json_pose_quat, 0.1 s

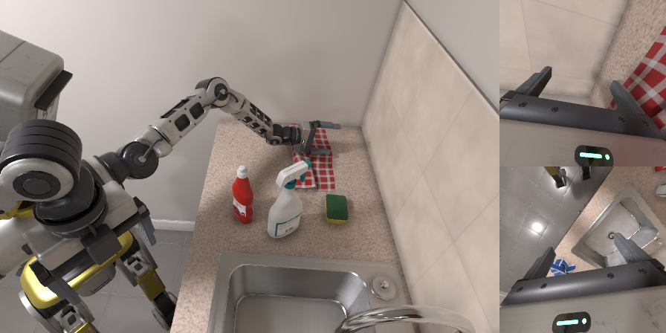R 341 38 410, 0 0 -100, 0 100 0, 110. L 269 835 99, 72 69 -11, -8 -8 -99, 110. Base. Camera 623 20 822, -47 51 -72, 73 68 0
{"right": {"position": [0.341, 0.038, 0.410], "rotation": [0.000, 0.000, 1.000, 0.000], "gripper": 0.110}, "left": {"position": [0.269, 0.835, 0.099], "rotation": [0.612, -0.686, 0.295, -0.261], "gripper": 0.110}, "base": [0.000, 0.000, 0.000]}

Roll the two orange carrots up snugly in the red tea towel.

{"right": {"position": [0.340, 0.037, 0.410]}, "left": {"position": [0.244, 0.816, 0.117], "rotation": [0.618, -0.686, 0.286, -0.256]}}
